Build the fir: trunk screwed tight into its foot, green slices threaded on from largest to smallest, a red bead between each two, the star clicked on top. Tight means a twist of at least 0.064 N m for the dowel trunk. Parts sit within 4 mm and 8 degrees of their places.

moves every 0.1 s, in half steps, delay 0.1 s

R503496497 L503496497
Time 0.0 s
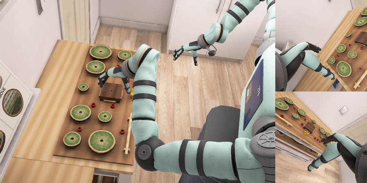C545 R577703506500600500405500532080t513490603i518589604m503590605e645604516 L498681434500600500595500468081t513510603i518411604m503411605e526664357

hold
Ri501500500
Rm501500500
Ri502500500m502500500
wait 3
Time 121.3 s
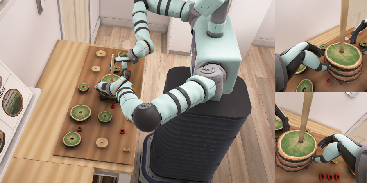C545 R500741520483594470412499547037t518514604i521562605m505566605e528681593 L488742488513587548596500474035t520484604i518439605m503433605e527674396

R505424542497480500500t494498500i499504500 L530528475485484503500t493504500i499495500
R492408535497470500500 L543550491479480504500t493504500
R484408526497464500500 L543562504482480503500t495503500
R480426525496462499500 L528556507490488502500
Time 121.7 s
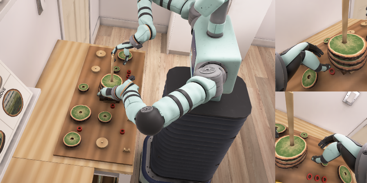C545 R501727528488593467406500534040t514513604i520565605m505567605e536672608 L493748482507591540599500485040t515486604i518434605m503433605e528677395

R478458524496462499500 L513540503494494501500
R477508522496462502500 L506520499497498500500
R478552524494464501500 L503504500
R480578522494464501500
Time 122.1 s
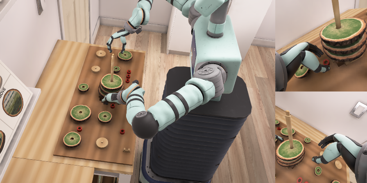C545 R497719533499593462400500505041t513513604i520566605m505567605e547668618 L497757483503593536600500491042t513488604i517434605m503433605e526686398

R481582521496468502500
R487566516497476500500
R494544511497484500500
R499520504e498504499
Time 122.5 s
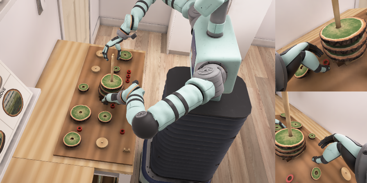C545 R493735537508591460402500481041t513513604i520566605m505567605e550678621 L497757483503593536600500491042t513488604i517434605m503433605e526686398

hold
hold
L502514501t500499500i500501500m500501500
L502530501t500493500i500506500m500507500e497520510
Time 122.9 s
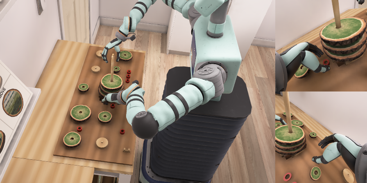C545 R492737538509591460402500478041t513513604i520566605m505567605e550678621 L497757483503593536600500491042t513488604i517434605m503433605e526686398

L502524501t500492500i500508500m500509500
L502510501t500495500i500502500m500501500
L501502498t500499500i500501500m500502500
Lt500497500i500504500m500504500
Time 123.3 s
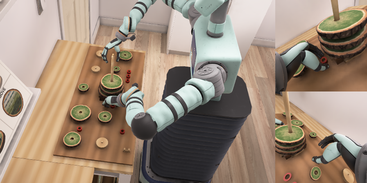C545 R492737538509591460402500478041t513513604i520566605m505567605e550678621 L497762483504593536600500490029t513482604i517440605m503440605e526689399

Li500504500
Lt500496500i500504500
Lt500499500i501500500m500501500
Lt500497500i500502500m500501500
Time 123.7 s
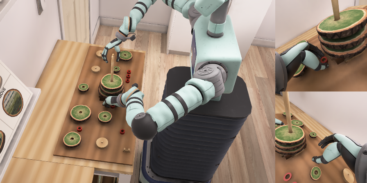C545 R492737538509591460402500478041t513513604i520566605m505567605e550678621 L497762483503593536600500491023t513479604i517443605m504443605e526689399

Lm500501500
Lt500497500m500502500
Lt500497500i500502500
L503498500t500497499m500502499
Lt500497499i500503499
L503496500m500502500
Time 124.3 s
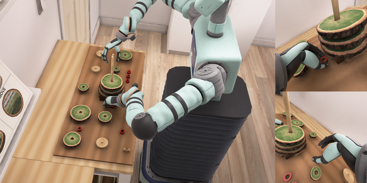C545 R492737538509591460402500478041t513513604i520566605m505567605e550678621 L497763483503593536600500491019t513476604i518444605m504445605e526689399

L503480500t500499500
L500458500500502500500t500497500
L502432501500508500500i500502500
L500410503500514500500t500497499e502426488
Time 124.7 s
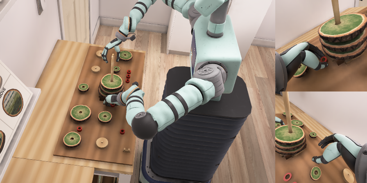C545 R492737538509591460402500478041t513513604i520566605m505567605e550678621 L497758483504593536599500490018t513477604i518445605m504446605e526686398

L499398507500516500500t500498499i500501500e502412494
L497394513500518500500t500499500
L493392518500520500500
L492392519501518498500t500499500
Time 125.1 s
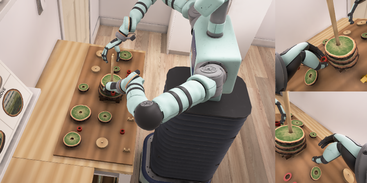C545 R492737538509591460402500478041t513513604i520566605m505567605e550678621 L496738485507593535598500479018t513476604i518445605m504446605e527669396

L492392519501518498500
L493392518500518500500t501499500
L495392519500518500500e517430514
L492396522500518500500e513442516
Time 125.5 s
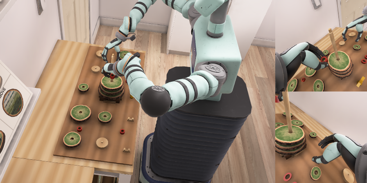C545 R492737538509591460402500478041t513513604i520566605m505567605e550678621 L494714489512593534594500465018t513477605i518445605m504447605e531653397

L490418528500518500500
L490444535500516500500m500499500
L489464532500510500500i500500501
L490480525500506500500t500499499
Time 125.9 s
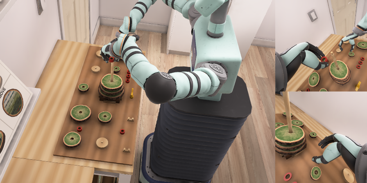C545 R492737538509591460402500478041t513513604i520566605m505567605e550678621 L492696495516593532588500453019t513477605i518445605m504447605e531643401

L495490519500504500500
L497496513500504500500i500501499
L498498509
L499498504
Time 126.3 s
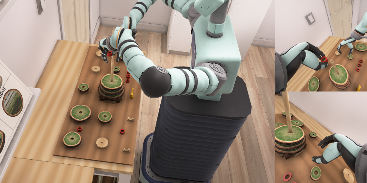C545 R492737538509591460402500478041t513513604i520566605m505567605e550678621 L490694500518593531586500449019t513477604i518445606m504446605e529643405

hold
Lt500497500i500502500m500501500
Lt500496500
Li500503500
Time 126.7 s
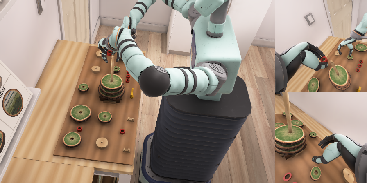C545 R492737538509591460402500478041t513513604i520566605m505567605e550678621 L490694500518593531586500449019t513477604i518445605m504446605e528643406

L504498501t500498500m500501500
L509498505502500501500i500502499
L517496508500500503500
L521496512t500499500
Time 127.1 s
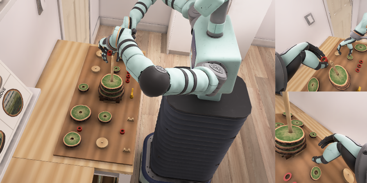C545 R492737538509591460402500478041t513513604i520566605m505567605e550678621 L490694501518593531586500449018t513476605i518445606m504446605e528643406

L521500512500500503500i500501500
L514502508
L507506503
L503510500
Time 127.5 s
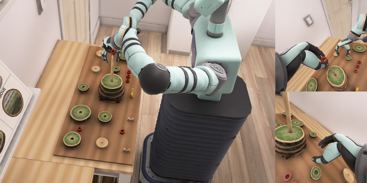C545 R492737538509591460402500478041t513513604i520566605m505567605e550678621 L494695503516594531586502449018t513477605i518445605m504446605e528642407

R501498498 L501516498
L504522498
L503526500
L503538500
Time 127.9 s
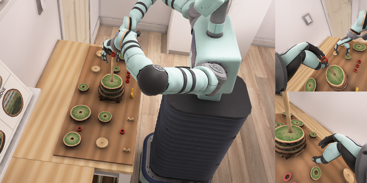C545 R492738538509591460402500478041t513513604i520566605m505567605e550678621 L494699503516594531586502449018t513477605i518445605m504447605e527644407

L503554500
L501574498
L501590498
L503594500e477560507
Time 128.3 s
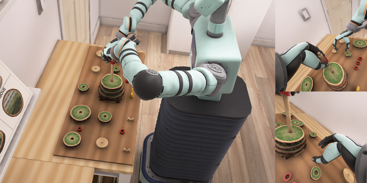C545 R492737538509591460402500478041t513513604i520566605m505567605e550678621 L494711503516594531586502449018t513477605i518445605m504447605e523651408

L503592500
L504580498
L504562498
L501540498
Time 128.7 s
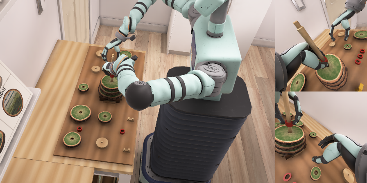C545 R492738538509591460402500478041t513513604i520566605m505567605e550678621 L494732504517594531586502449018t513477605i518445605m504446605e519665409

L503520500
L503506500
hold
hold
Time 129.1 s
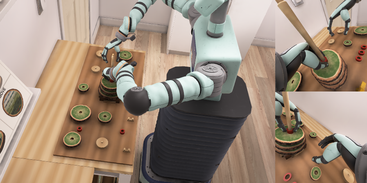C545 R492737538509591460402500478041t513513604i520566605m505567605e550678621 L494738503516594531586502449018t513477605i518445605m504447605e518670410

R505480494500502500500t499497500i500503500m500502500 Lt500499500
R510458485500508500500t499491500i500508500m500508500 L501496498t500499500i500501500
R513434477500514500500t499488500i500512500m500512500 L501494493t500501500i500499500m500499500
R517414470499516502500t500490500 L497490487t500501500i500498500m500498500
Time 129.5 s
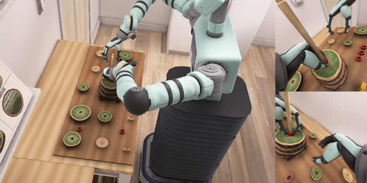C545 R493733537508591460402500481046t513510604i520569605m505569605e550676621 L494738503516594531586502449019t513477605i518445605m504447605e518670410

R520404465499518502500 L492488481t500502500i500497500m500497500
R522398464497520500500 L489486473t500503500i500497500m500497500
R523396462497520500500 L485482462499500502500t500506500i500495500m500494500
R523398459498520499500 L479476452t500508500i500493500m500491500
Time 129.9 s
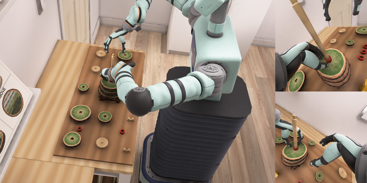C545 R496713530501591457400499495065t513500605i520578605m505579605e547667618 L492736499516594531586502449023t513479605i518443606m504444605e520667407

R519406448498522499500 L479466447497502500500
R513418433499522502500 L480458445t500503500e527448476
R507444415499522502500e450438409 L478456444497502500500e529448477
R499472399497522500500 L477456443496502502500e532458477
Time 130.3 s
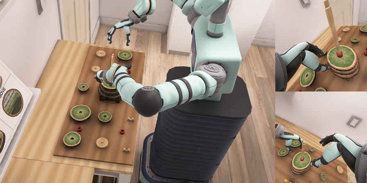C545 R500693518494590457401499512065t513500604i520578605m505579605e541652608 L487729488516594530586502449038t513486605i518436606m504436605e526659400

R494490393497522500500 L475458441496502502500e529468480
R490502394499522502500 L473466445496502502500e526484477
R483528407497522503500 L465492451496502502500
R472554423496524502500 L457520458496504502500
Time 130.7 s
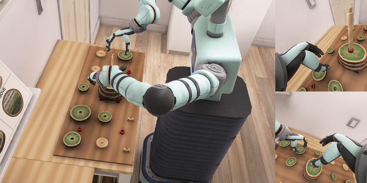C545 R498690495486589457404499529065t513500604i520578605m505579605e530642581 L481721475515595527585502447038t513486605i518436606m504435605e533652395

R461576453496524502500 L452536464496504502500
R456590478496522502500e473568447 L453542470496502502500
R456594485496520502500e464640471 L453544475496502502500
R456596488496520502500e471688479 L455548476496502502500
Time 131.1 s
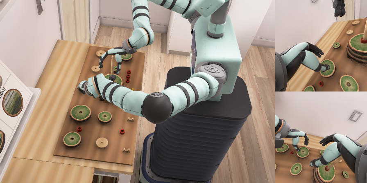C545 R490706483478589459411499545065t513500604i520578605m505579605e524651563 L470728466515596525584501445038t513486605i518436606m504435605e531659394

R455598489496520502500e493666474 L455548476496500502500
R458600489496522502500e506626464 L458552476496500502500
R459598487497522503500e512586456 L460550476497502503500
R457598486497520503500e516564451 L464548478497502503500
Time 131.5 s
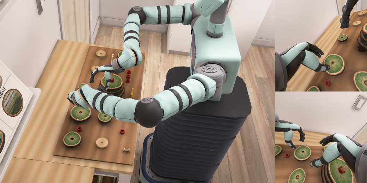C545 R479727479472588461419500558065t513500604i520578605m505579605e521684556 L459740461515596522583500444038t513486605i518436606m504435605e526669397

R460596489496518502500e520556449 L470544483
R467588494497516503500e522550451 L478540490497500503500
R480570499497510503500e519538464 L488534496
R492550504 L496528499
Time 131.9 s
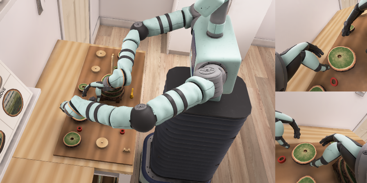C545 R470748476466587465428500569065t513500604i520578605m505579605e525695544 L452751456514597521582500443038t513486605i518436606m504435605e523680401

R499526504 L500512503
L503502503
hold
hold
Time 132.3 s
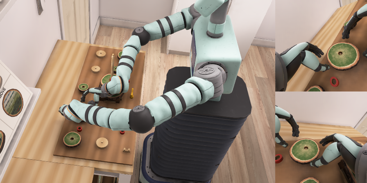C545 R469755476465587464429500570065t513500604i520578605m505579605e527699542 L451755456514597520582500443038t513486605i518436606m504435605e523683402

hold
R503496503500502500500
R503496503
L502494504
hold
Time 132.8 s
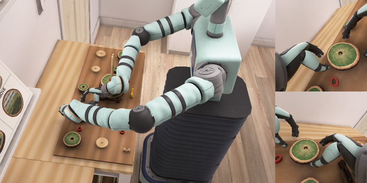C545 R469755476465587465430500571065t513500604i520578605m505579605e527699542 L451755456514597520582500443038t513486605i518436606m504435605e523683402

L503496503
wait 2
Re504518501
Re516548503
Re528566500
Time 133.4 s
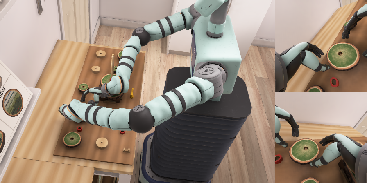C545 R469755476465587465430500571065t513500604i520578605m505579605e527701542 L451755456514597520582500443038t513486605i518436606m504435605e523683402

Re536568493
R502498501e541564487
Re543558481
Re546552475
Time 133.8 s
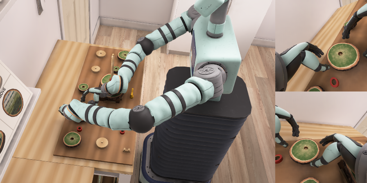C545 R468755476465587465429501571065t513500604i520578605m505579605e534715541 L451755456514597520582500443038t513486605i518436606m504435605e523683402

R503498503e538536479
Re519514489
hold
hold
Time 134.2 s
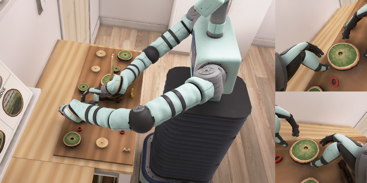C545 R469755476465587465429500571065t513500604i520578605m505579605e541723537 L451755456514597520582500443038t513486605i518436606m504435605e523683402

R502510504e493494505 L503508503
R502520504e488490508 L505520504
R500518503e489488504 L505520504
R498514499e491488498 L506514502
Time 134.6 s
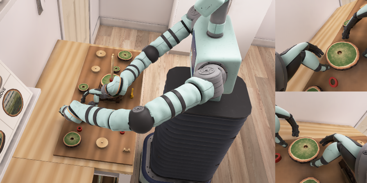C545 R468758476464587465430500571065t513500604i520578605m505579605e540722538 L451757456514597520582500443038t513486605i518436606m504435605e523684402

R497506495e491484492 L508506506
R495498493e489480491 L511498509
R497496495e492480491 L508494509
R498494496e491482492 L507496508t501500499
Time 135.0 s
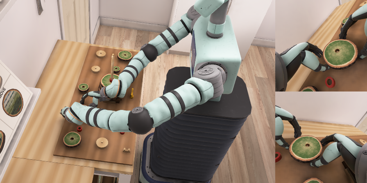C545 R467760475464587465430500571066t512500604i519579605m505579605e538719537 L452760457514597520582500443038t512486605i518435606m504435605e523685403

R500494497e491484495
R500490500i502498500e491486498 L506492505
R501476498500498500500t503502500i502497500e487480503 L505476504t503499500
R498458496500496500500e481470505 L503458500500498500500
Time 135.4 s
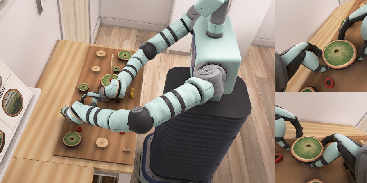C545 R467760474465587465430500571068t510498604i519581605m505579605e537717537 L452759458513597520582500443040t511487604i517434606m504435605e522685402

R490436487500490500500t504503501i502496501e469446503 L497436487500492500500t504498500
R479416478500486500500t504503501e460418499 L492418475498488499500i500502499
R476404476500482500500i502495501e460406499 L491406472498484499500
R479400481500480500500t505504501i502495501e468414505 L493400477500482500500t504498500
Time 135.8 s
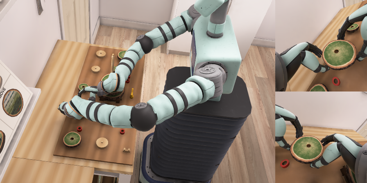C545 R464747471467587463425500567068t511498604i520581605m505579605e530706538 L451747454512597520585500448040t511487604i517434605m504435605e524676399

R491398498497480500500i502494501e473436527 L507398495501480498500t505497500i501502500
R506398518497480500500e477454548 L523400516501480498500i501502500
R518400532498478499500t505505501i501494501 L535400530500480500500
R523402539500478500500i501494501 L540402540498482499500t506497500i501503500
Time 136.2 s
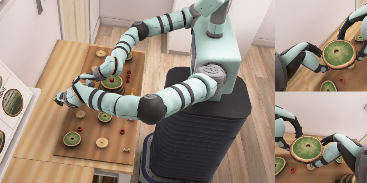C545 R461726471472587458417500555068t512498604i521580605m505579605e524691545 L451726451509597523592500461040t511487604i517434605m504435605e529660396

R527406540500480500500i501493501 L541406541498482499500
R525408539500480500500t506506501 L541406541501482498500
R526410541500480500500t502505500i500497500m500498500 L544408544501480498500i501503501e520438516
R532416546500480500500t501505500 L549418550500480500500t506496501
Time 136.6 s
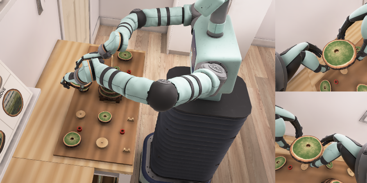C545 R466709479478587455410500544068t512499604i521580605m505579605e521684559 L458708458506597523596500473039t512487604i517435605m504435605e534645396

R542442562500478500500i499498500e505480576 L560444566500480500500i501504500
R549472573500478497500t502503501i500497501 L568472578500480497500
R549492570500482497500t503502501 L563490574500484497500
R540502558500486500500t504501501i501497501 L552500563500488500500
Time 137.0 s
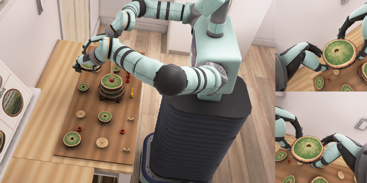C545 R475694493486587452404500528067t509500604i519582605m505577605e522680576 L471694471502597524600500491039t513487605i518435606m504435605e538633401

R531504541500488500500 L540504545500490500500t505496499i501504500
R523502526501492498500t505503501i501496500 L530502532501492498500
R517502517501494498500t504504501 L521500522
R514500511i501495501 L515500517500498500500t504495499i500504499
